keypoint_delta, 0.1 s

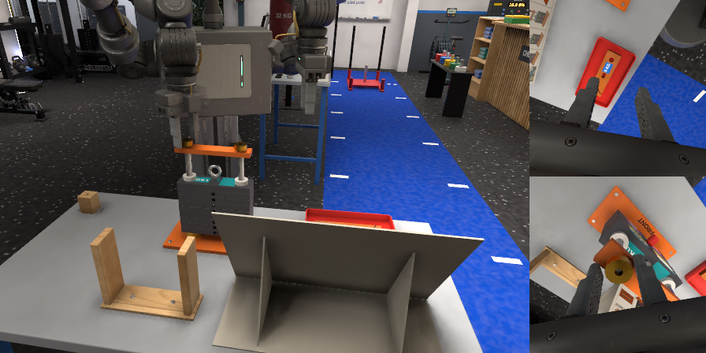R -181 313 831, 0 100 0, 67 0 74, 37. L 103 238 865, 0 100 0, -10 0 100, 43. Base. Camera 591, 1 44 90, 100 -1 0

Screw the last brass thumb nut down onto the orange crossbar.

R500500500528500486472500514 L500500500 B500500500
